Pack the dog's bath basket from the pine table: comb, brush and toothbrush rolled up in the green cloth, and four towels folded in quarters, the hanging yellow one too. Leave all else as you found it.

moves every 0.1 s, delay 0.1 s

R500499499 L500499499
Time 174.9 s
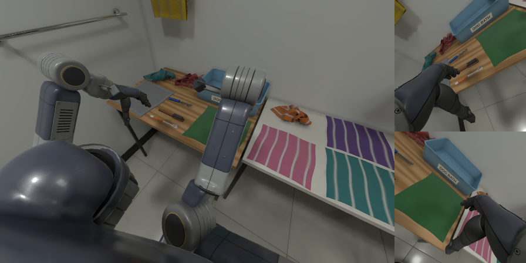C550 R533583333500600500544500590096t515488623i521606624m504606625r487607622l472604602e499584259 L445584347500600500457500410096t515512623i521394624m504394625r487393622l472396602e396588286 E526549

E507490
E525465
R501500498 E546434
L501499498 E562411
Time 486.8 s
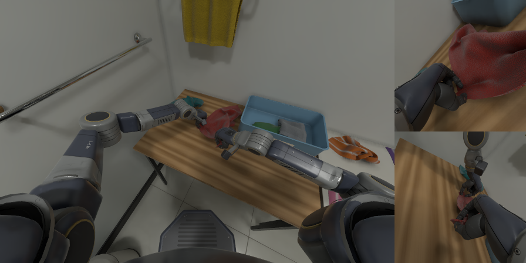C552 R529633335492599511447486584000t516539623i517556624m507545563r490543556l478542551e616591269 L508648379502600502436503423004t516467622i516439623m507457567r490460560l479461554e430576313 E500552

L500500501m500500497r500499498l500499498
Lt500496500i500504500
L501500500t500496500m500499498r499499498l500499499
L501500500t500496499i500503499r499499499l500499499
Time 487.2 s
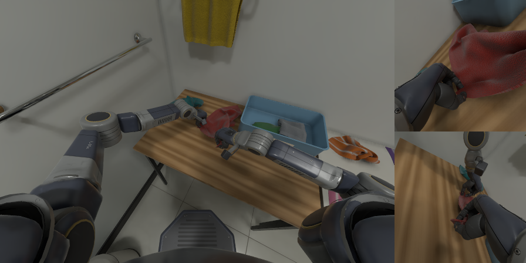C552 R529633335492599511447486584000t516539623i517556624m507545563r490543556l478542551e616591269 L508648379502600502436503423000t516464622i516443623m507457564r491459558l479460552e430576313 E500552

L501500500t501494499i501505499m500498499
L501500500r500498499l500499499
L501500500
L501500500t500493498i501506499
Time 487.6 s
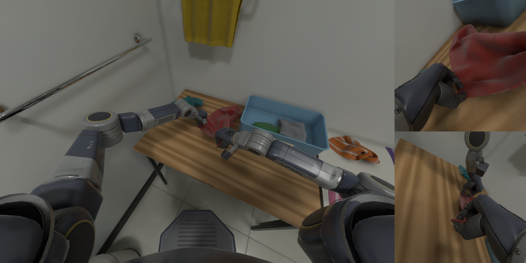C552 R529633335492599511447486584000t516539623i517556624m507545563r490543556l478542551e616591269 L509648380502600502436503423000t516463623i517444624m507455562r490458556l478459551e431576313 E500552

L501500500
L501500500
L501500500t500492498i501506498
L501501500501500500500
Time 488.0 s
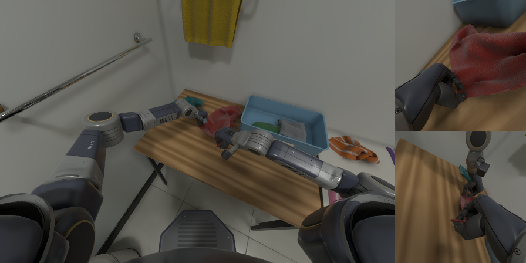C552 R529633335492599511447486584000t516539623i517556624m507545563r490543556l478542551e616591269 L509648380502600502436503423000t516463623i517445624m507455563r490457556l478458551e431576313 E500552

L500501500
Lt500491498i501507498
Lt500491497
hold
Lt500491497i501508497
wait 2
R503493501501498500500 L494489498503497497500e488492499
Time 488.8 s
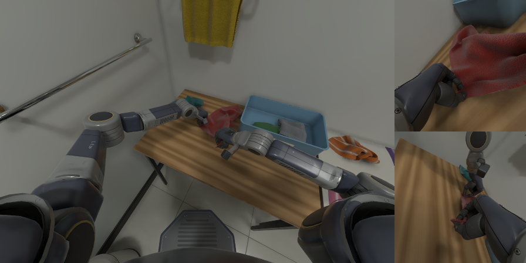C552 R529633335492599511447486584000t516539623i517556624m507545563r490543556l478542551e616591269 L510648381502600503436503423000t516463624i517445624m507455563r490457556l478458551e432576313 E500552

R507487503502495500500 L489478496506494495500
R508485504502494501500 L487471496508492494500
R507484504501494501500 L488471495508492495500
R506483504501494501500t500506498 L488472495508492495500
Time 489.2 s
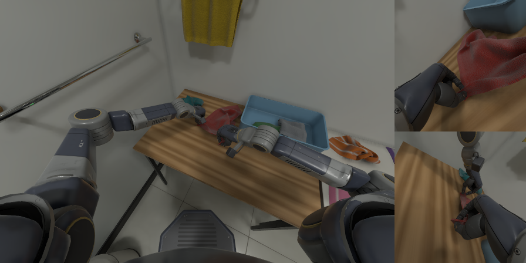C552 R532629337491599513443484580000t516539623i517556624m507545563r490543556l478542551e619586269 L506640380507599511442513419000t516462624i517445624m507455563r490457556l478458551e423572311 E500552

R504483504502494501500e507477503 L489473494507493495500
R503483503502495501500e506480502 L490473493508493495500
R501482503501495501500 L491473493509492496500
R501480503501495502500 L491473493509492497500
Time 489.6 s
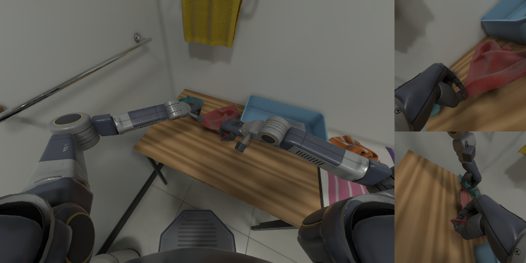C552 R534622339488598514436482575000t516539623i517556624m507545563r490543556l478542551e622577269 L502628378512596523453527416000t515462623i517444624m507455563r490457556l478458551e414574307 E500552

R501479503501495502500 L491473493509493497500
R502479503501496501500 L492473493510493497500e491509491
R501479503502496501500 L492473493510493497500e494509492
R501478502502495501500 L492473492509492496500e495508493
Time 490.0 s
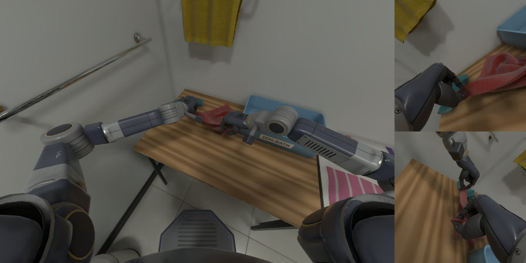C552 R534613341485598514431479570000t516539623i517556624m507545563r490543556l478542551e624571270 L498616376514591539465541416000t515461623i517444625m507455563r490457556l478458551e409579302 E500552

R501477502501495502500 L492474492509492496500
R501477502501495502500 L492474492510493497500
R500477501501496501500 L492473491509493497500
R500476500502496501500e500493502 L491473491509492497500
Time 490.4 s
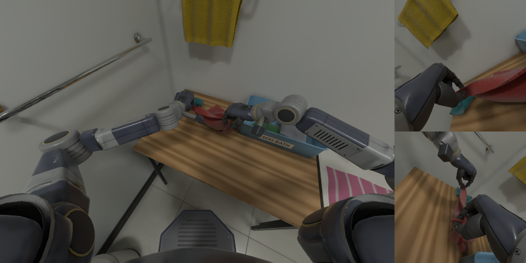C552 R535603342482597515427476564000t517539623i517556624m507545563r490543556l478542551e624568270 L495604374513584553477554419000t515461623i517444625m507455563r490457556l478458551e407583299 E500552

R500475500502495502500e500492502 L491473491509492497500
R499474500502496502500e500493503 L491473490508494498500
R498474499502497503500 L490472490507496499500e496495499
R497474499502497503500 L489471490507496500500e494493499
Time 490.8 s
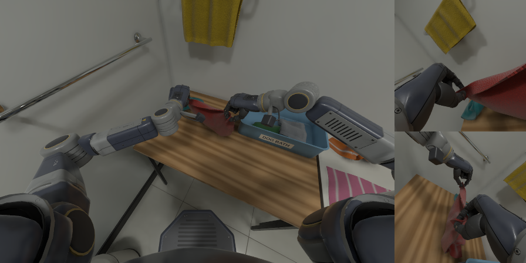C552 R535592342479596517424473559000t517539623i517556624m507545563r490543556l478542551e625564270 L491592370511576564488565425000t514461623i517444625m507455563r490457556l478458551e406585297 E500552

R496473499502497503500 L489472489507496500500e496493500
R495472498502497503500 L489472489507496500500e496494500
R494471499502497503500 L489471489507496499500e496493500
R493471498502497503500 L489471488506496499500
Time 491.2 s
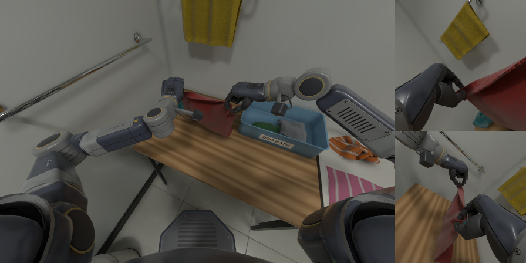C552 R533580342473595518423467554000t517539623i517556624m507545563r490543556l478542551e624562271 L486579366507569573492573432000t514461623i517444625m507455563r490457556l478458551e404582297 E500552

R493470498502497503500 L488471487506497500500
R492469498502497503500 L488471487507497500500
R491468497502497504500e496490509 L487471487507496499500e496491500
R491468497502497504500e496489509 L487470486506496499500e496488501
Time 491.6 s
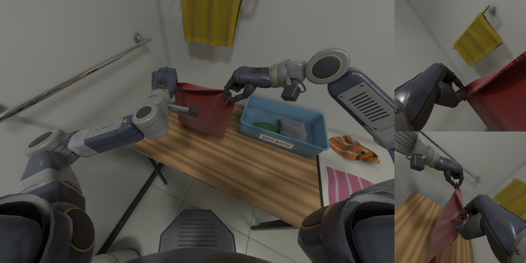C552 R530567342468593520422462550000t517539622i517556624m507545563r490543556l478542551e623559275 L481567361504561579496579439000t514461623i517443625m507455563r490457556l478458551e402579297 E500552

R491470497503497503500e495490509 L488472486506496500500e496490501
R494482497 L492483491e499493501
R498494498
L500499499501500500500
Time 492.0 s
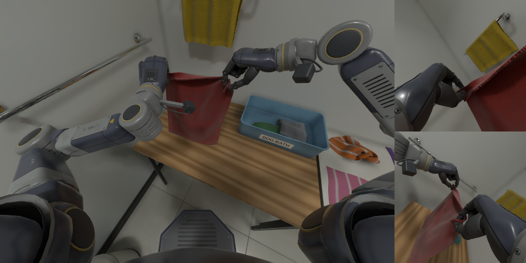C552 R526556341464591521421458545000t517539622i517556624m507545563r490543556l478542551e622555278 L476556357500555584500584445000t514460623i517443625m507455563r490457556l478458551e401575297 E500552

hold
hold
hold
hold
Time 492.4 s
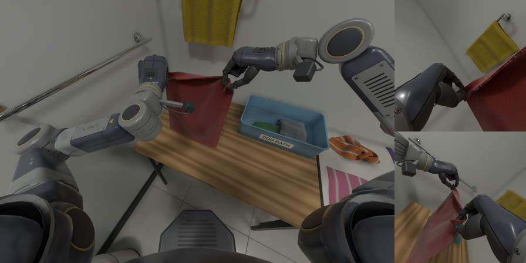C552 R526555341463591521422458545000t517539622i517556624m507545563r490543556l478542551e621554278 L476555357500554584500584446000t514460623i517443625m507455563r490457556l478458551e401575297 E500552

hold
hold
hold
hold
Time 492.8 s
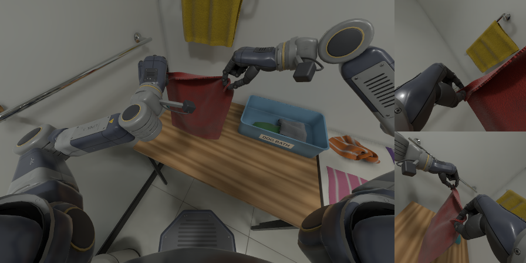C552 R526555341464591521422458545000t517539622i517556624m507545563r490543556l478542551e622555278 L476556357500554584500584446000t514460623i517443625m507455563r490457556l478458551e401575297 E500552

hold
hold
hold
hold
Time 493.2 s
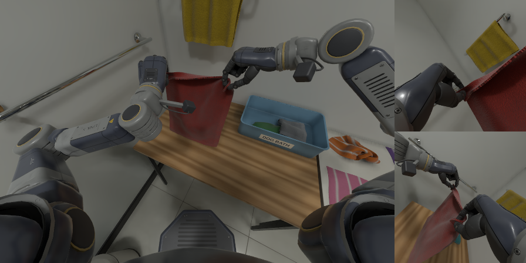C552 R526555341464591521422458545000t517539622i517556624m507545563r490543556l478542551e622555278 L476556357500554584500584446000t514460623i517443625m507455563r490457556l478458551e401575297 E500552

hold
hold
hold
hold
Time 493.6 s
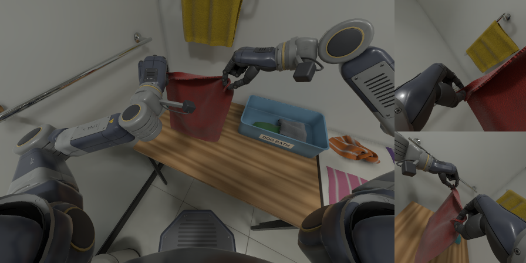C552 R526556341464591521422458545000t517539622i517556624m507545563r490543556l478542551e622555278 L476556357500554584500584446000t514460623i517443625m507455563r490457556l478458551e401575297 E500552

hold
hold
hold
hold
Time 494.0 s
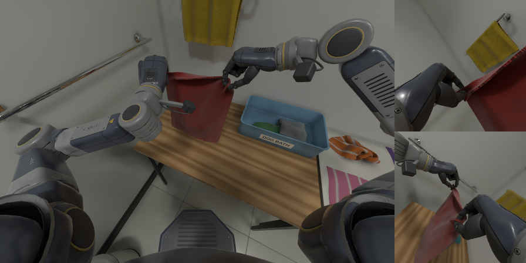C552 R526556341464591521422458545000t517539622i517556624m507545563r490543556l478542551e622555278 L476556357500554584500584446000t514460623i517443625m507455563r490457556l478458551e401575297 E500552

hold
hold
hold
hold
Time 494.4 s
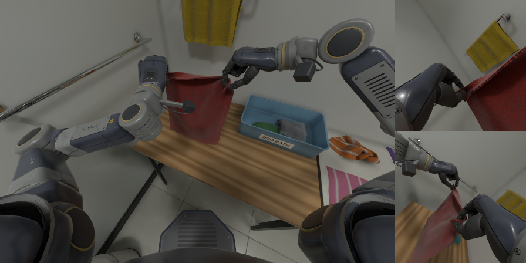C552 R526555341464591521422458545000t517539622i517556624m507545563r490543556l478542551e622555278 L476556357500554584500584446000t514460623i517443625m507455563r490457556l478458551e401575297 E500552

hold
hold
hold
hold
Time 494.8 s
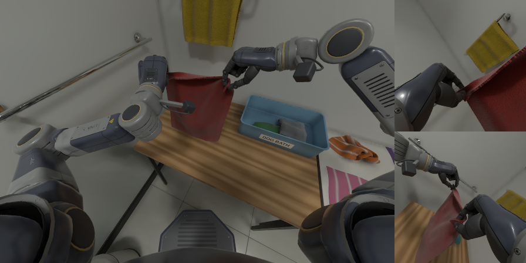C552 R526555341464591521422458545000t517539622i517556624m507545563r490543556l478542551e622555278 L476556357500554584500584446000t514460623i517443625m507455563r490457556l478458551e401575297 E500552

hold
hold
hold
hold
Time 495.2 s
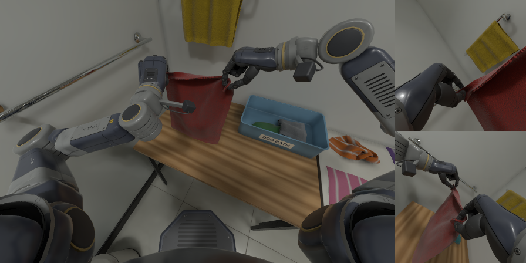C552 R526555341464591521422458545000t517539622i517556624m507545563r490543556l478542551e622555278 L476556357500554584500584446000t514460623i517443625m507455563r490457556l478458551e401575297 E500552

hold
hold
hold
hold
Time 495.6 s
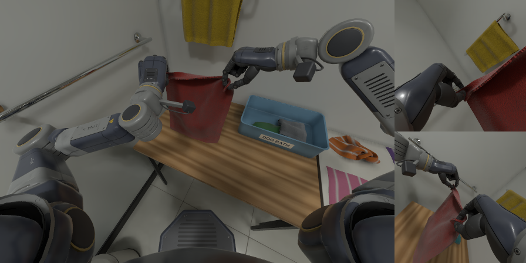C552 R526555341464591521422458545000t517539622i517556624m507545563r490543556l478542551e622555278 L476556357500554584500584446000t514460623i517443625m507455563r490457556l478458551e401575297 E500552

hold
hold
hold
hold
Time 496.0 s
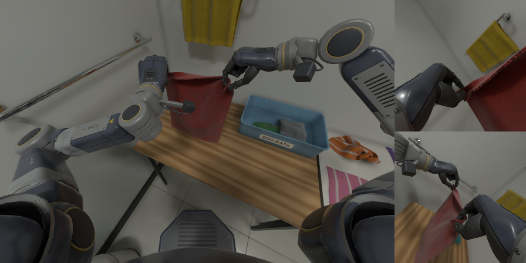C552 R526556341464591521422458545000t517539622i517556624m507545563r490543556l478542551e622555278 L476556357500554584500584446000t514460623i517443625m507455563r490457556l478458551e401575297 E500552

hold
hold
hold
hold
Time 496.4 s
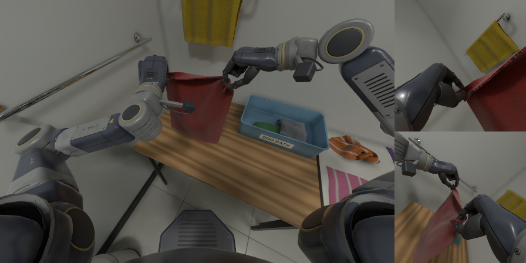C552 R526556341464591521422458545000t517539622i517556624m507545563r490543556l478542551e622555278 L476556357500554584500584446000t514460623i517443625m507455563r490457556l478458551e401575297 E500552

hold
hold
hold
hold
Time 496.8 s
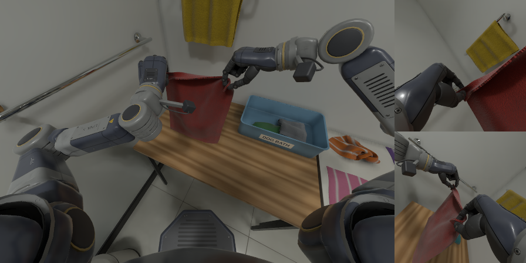C552 R526556341464591521422458545000t517539622i517556624m507545563r490543556l478542551e622555278 L476556357500554584500584446000t514460623i517443625m507455563r490457556l478458551e401575297 E500552

hold
hold
hold
hold
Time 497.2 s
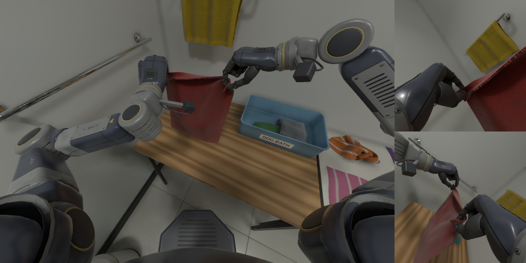C552 R526555341464591521422458545000t517539622i517556624m507545563r490543556l478542551e622555278 L476556357500554584500584446000t514460623i517443625m507455563r490457556l478458551e401575297 E500552

hold
hold
R497494485 L498499486
R495489472 L496499473
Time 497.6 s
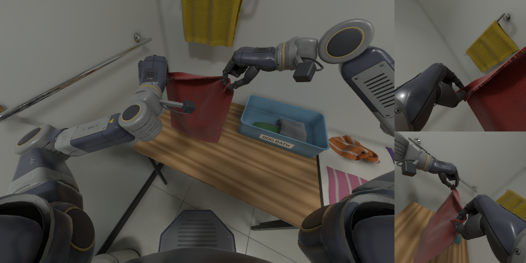C552 R526556341464591521422458545000t517539622i517556624m507545563r490543556l478542551e622555278 L476556357500554584500584446000t514460623i517443625m507455563r490457556l478458551e401575297 E500552

R496489470 L495498469e498500498
R497492474 L496499474e498498499
R498495480 L498500481e501498501
R498497485 L498500486
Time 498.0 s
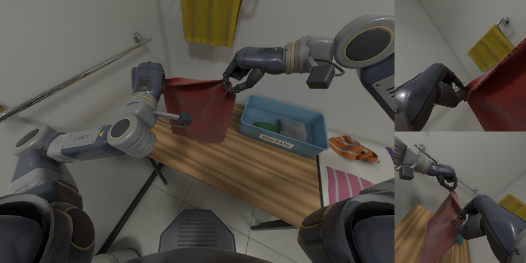C552 R525552330464591522422458545000t517539622i517556624m507545563r490543556l478542551e624552273 L475555346500554584500584446000t514460623i517443625m507455563r490457556l478458551e400575297 E500552

R499498490 L499500490
R500499493 L500500493
R501501499e501500498 L501502499499500500500
R502505504499500500500e501501499 L502505505
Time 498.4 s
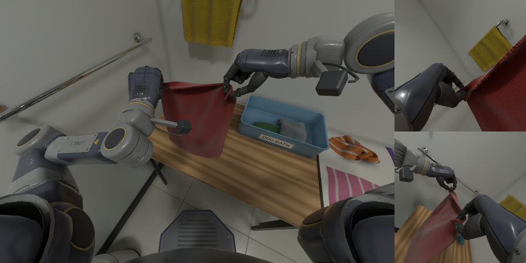C552 R525551326464591522422458545000t517539622i517556624m507545563r490543556l478542551e625552271 L474555341500554584500584446000t514460623i517443625m507455563r490457556l478458551e401575297 E500552

R503509509499500499500 L504509511498500500500
R504512513 L505512514
R505514515 L506514516499500500500
R506514516500500499500 L506513517499500500500e502504500
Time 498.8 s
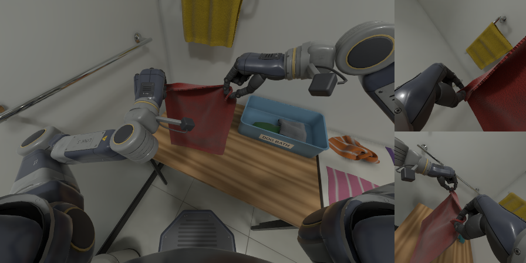C552 R526555330464591521421459546000t517539622i517556624m507545563r490543556l478542551e625553272 L476560346500556583500583444000t514460623i517443625m507455563r490457556l478458551e402577297 E500552

R507512517 L507512518498501499500e502501501
R506511517500500499500 L506510519497501499500
R506510519499500499500 L506510521496501500500
R506511520499500498500e496504509 L507510522496502500500
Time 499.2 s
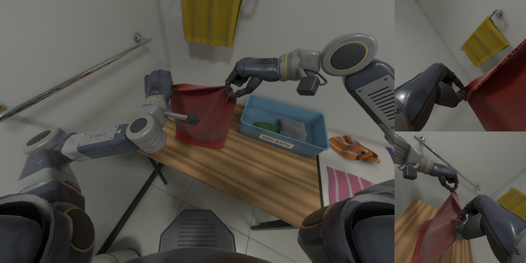C552 R529561337465592520421460546000t517539622i517556624m507545563r490543556l478542551e623558274 L479565354501559581500581441000t514460623i517443625m507455563r490457556l478458551e403578297 E500552

R506512521e496502508 L507511522496502500500
R506512520500500498500e496505508 L506512522496502500500
R506513519e495507509 L506514521496502500500
R506516519499500498500 L506516520495502500500
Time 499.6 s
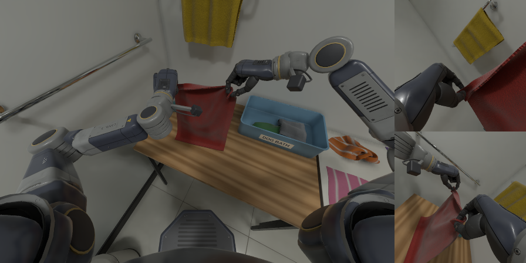C552 R532567347467593519420462546000t517539622i517556624m507545563r490543556l478542551e621560278 L482571364502564576498577436000t514461623i517443625m507455563r490457556l478458551e404579298 E500552

R506518519499501498500 L506517519495502500500
R505519518499501498500 L506518519495502501500
R505520517499500498500 L505520519494503501500e504500503
R505521517499500498500 L505520519495503500500e503499503
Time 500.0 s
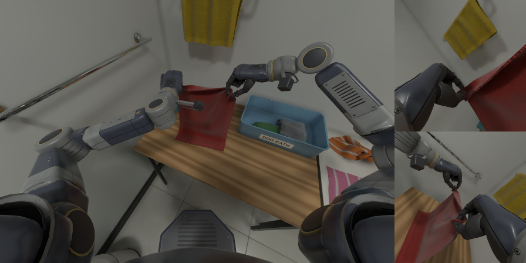C552 R534574355470594517419465547000t517539622i517556624m507545563r490543556l478542551e619563282 L485579373504570571495571430000t514461623i517444625m507455563r490457556l478458551e407580300 E500552

R505520517499500498500 L505520518495502500500e505499504
R505519516499500498500 L505520516494502500500
R505520515499501497500 L505519516494503500500
R504519514 L505518516495503500500
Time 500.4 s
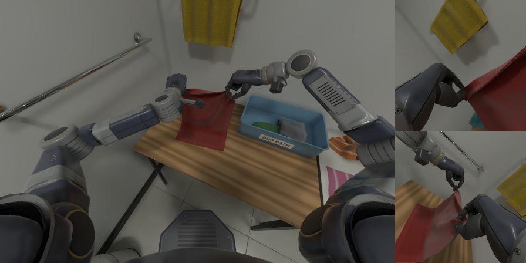C552 R537584363473595515418469548000t517539622i517556624m507545563r490543556l478542551e616567285 L488588381506576564492565424000t514461623i517444625m507455563r490457556l478458551e409580301 E500552

R504518514500501498500e493503509 L504517515495503501500
R503518514499501497500e493501509 L504518515495503501500
R504518513499501497500e492502510 L504517515495503501500
R503519512499501497500 L503517514495502501500
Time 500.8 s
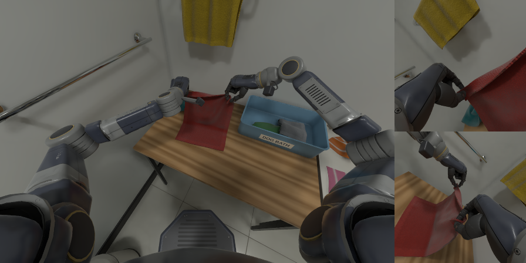C552 R539592370476596514417473549000t516539622i517556624m507545563r490543556l478542551e613569288 L490597389508581557488558419000t515461623i517444625m507455563r490457556l478458551e411580303 E500552

R504518512499501498500 L503517513495502501500
R503518512499501498500 L504518512495503500500e508496506
R503518511499501497500 L504517512495503500500
R502517510499501497500 L503515511495503501500
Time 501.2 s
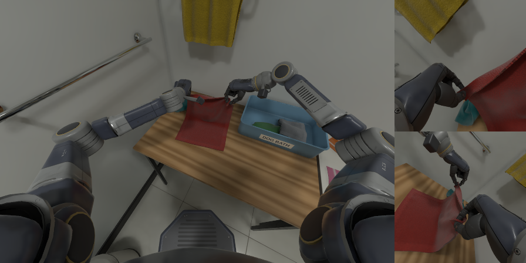C552 R541601376480597512417477551000t516539623i517556624m507545563r490543556l478542551e610571292 L492605395509586550484551415000t515461623i517444625m507455563r490457556l478458551e415579305 E500552

R502510506 L501509507
hold
hold
hold
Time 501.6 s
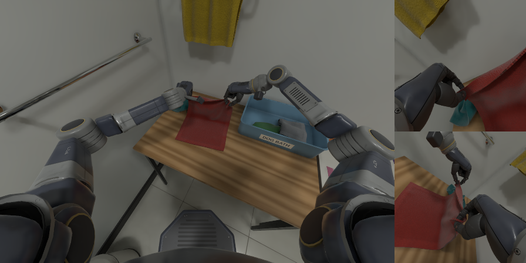C552 R542606379482598511417479552000t516539623i517556624m507545563r490543556l478542551e608572293 L493610398509588546481547414000t515461623i517444625m507455563r490457556l478458551e417578307 E500552

hold
hold
hold
hold
